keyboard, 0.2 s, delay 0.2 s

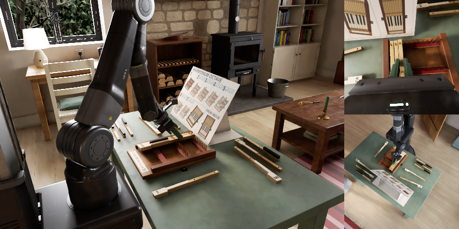R 14 523 998, 55 79 26, 42 0 -91, 11. Base. Camera 581, -1 39 92, 100 3 0

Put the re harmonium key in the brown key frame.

> z15
